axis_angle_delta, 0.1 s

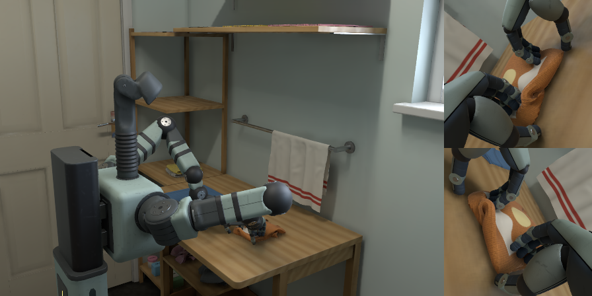R 502 -76 18, 21 13 -97, 78 57 25, 34, tips 12 16 104, 18 62 105, 3 63 105, -10 63 102. L 482 19 19, 24 -10 -97, -89 39 -26, 34, tips 12 -16 104, 18 -63 105, 3 -63 105, -10 -63 102. Base. Camera -437 -1176 726, 56 79 -25, 82 -58 1

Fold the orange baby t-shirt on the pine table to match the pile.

right position: 0.1 0.0 -0.3; gripper: 3.1; thumb: 0.1 0.3 0.0; index: 0.0 -0.1 0.0; middle: 0.0 -0.2 0.0; ring: 0.0 -0.3 0.0
left position: 0.1 0.0 -0.1; rotation: 0.35 0.93 -0.14 0.1; gripper: 3.1; thumb: 0.1 -0.3 0.0; index: 0.0 0.0 0.0; middle: 0.0 0.1 0.0; ring: 0.0 0.3 0.0
base: 0.0 0.0 0.0
